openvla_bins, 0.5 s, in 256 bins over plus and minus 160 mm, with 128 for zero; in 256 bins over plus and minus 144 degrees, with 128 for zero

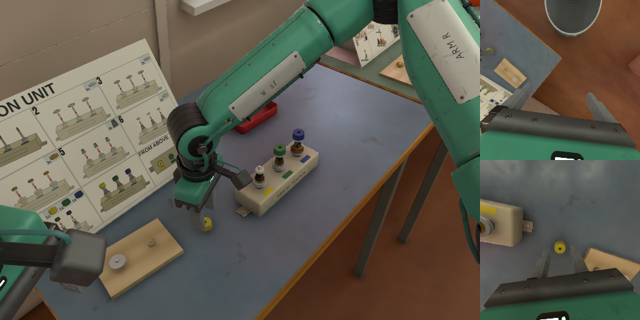R -69 105 747, 3 72 69, -36 65 -67, 41. L -176 157 320, 3 72 69, -24 67 -70, 110. Base. Camera 636, -3 -72 -69

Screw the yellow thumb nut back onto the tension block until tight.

128 129 129 128 128 128 94 128 128 128 128 128 128 255 128 128 128
